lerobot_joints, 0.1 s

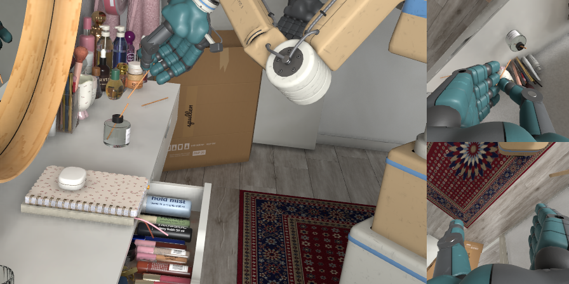R joints 50 12 47 14 -96 -84, 661 -241 93, 0 0 -100, 0 100 0, 156, tips 0 -96 181, 43 93 184, 14 93 184, -14 93 184, -43 93 184. L joints 9 35 113 12 -94 -74, 528 462 174, 45 34 -83, -18 94 29, 0, tips 0 13 180, 43 -6 183, 14 -6 183, -14 -6 183, -43 -6 183. Torso joints 681. Camera -623 1373 605, 66 -65 -39, -67 -74 11
{"right_j1.pos": 50.4, "right_j2.pos": 11.8, "right_j3.pos": 47.0, "right_j4.pos": 13.7, "right_j5.pos": -95.8, "right_j6.pos": -84.3, "right_grip.pos": 100, "right_thumb_x.pos": 0.0, "right_thumb_y.pos": -95.8, "right_thumb_z.pos": 180.6, "right_index_x.pos": 42.7, "right_index_y.pos": 92.9, "right_index_z.pos": 183.7, "right_middle_x.pos": 14.2, "right_middle_y.pos": 92.9, "right_middle_z.pos": 183.7, "right_ring_x.pos": -14.2, "right_ring_y.pos": 92.9, "right_ring_z.pos": 183.7, "right_little_x.pos": -42.7, "right_little_y.pos": 92.9, "right_little_z.pos": 183.7, "left_j1.pos": 9.0, "left_j2.pos": 34.7, "left_j3.pos": 112.9, "left_j4.pos": 12.0, "left_j5.pos": -94.3, "left_j6.pos": -74.3, "left_grip.pos": 0, "left_thumb_x.pos": 0.0, "left_thumb_y.pos": 13.4, "left_thumb_z.pos": 179.5, "left_index_x.pos": 42.7, "left_index_y.pos": -6.4, "left_index_z.pos": 183.2, "left_middle_x.pos": 14.2, "left_middle_y.pos": -6.5, "left_middle_z.pos": 183.2, "left_ring_x.pos": -14.2, "left_ring_y.pos": -6.4, "left_ring_z.pos": 183.2, "left_little_x.pos": -42.7, "left_little_y.pos": -6.4, "left_little_z.pos": 183.2, "t1.pos": 681.3}

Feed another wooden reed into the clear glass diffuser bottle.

{"right_j1.pos": 50.4, "right_j2.pos": 11.8, "right_j3.pos": 47.0, "right_j4.pos": 13.7, "right_j5.pos": -95.8, "right_j6.pos": -84.3, "right_grip.pos": 100, "right_thumb_x.pos": 0.0, "right_thumb_y.pos": -95.8, "right_thumb_z.pos": 180.6, "right_index_x.pos": 42.7, "right_index_y.pos": 92.8, "right_index_z.pos": 183.7, "right_middle_x.pos": 14.2, "right_middle_y.pos": 92.8, "right_middle_z.pos": 183.7, "right_ring_x.pos": -14.2, "right_ring_y.pos": 92.8, "right_ring_z.pos": 183.7, "right_little_x.pos": -42.7, "right_little_y.pos": 92.8, "right_little_z.pos": 183.7, "left_j1.pos": 9.5, "left_j2.pos": 43.2, "left_j3.pos": 110.6, "left_j4.pos": 23.9, "left_j5.pos": -92.6, "left_j6.pos": -63.4, "left_grip.pos": 0, "left_thumb_x.pos": 0.0, "left_thumb_y.pos": 10.4, "left_thumb_z.pos": 178.3, "left_index_x.pos": 42.7, "left_index_y.pos": -5.3, "left_index_z.pos": 182.6, "left_middle_x.pos": 14.2, "left_middle_y.pos": -5.4, "left_middle_z.pos": 182.6, "left_ring_x.pos": -14.2, "left_ring_y.pos": -5.3, "left_ring_z.pos": 182.6, "left_little_x.pos": -42.7, "left_little_y.pos": -5.3, "left_little_z.pos": 182.6, "t1.pos": 681.3}
